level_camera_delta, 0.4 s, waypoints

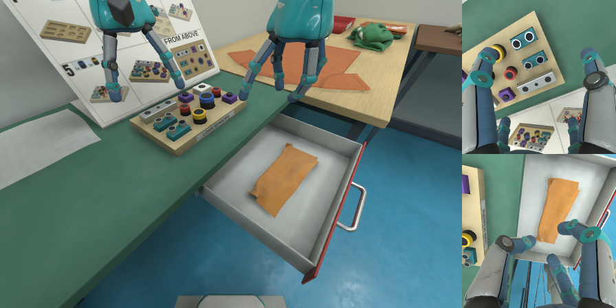R 92 140 292, -1 100 0, 32 0 -95, 25, tips 0 -15 123, 40 0 123, 0 24 123, -75 0 122. L -159 137 330, 0 100 0, -33 0 -94, 126, tips 0 72 124, 73 0 123, 0 -73 123, -73 0 123. Base. Head 0 46. Camera 1038, 0 72 69, 100 0 0

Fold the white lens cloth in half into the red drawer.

R498499498500500500501i501500500m500500501r500500500 L498499498500500500500t500500500i500500500m500500500r501500500 B492492585 E500500
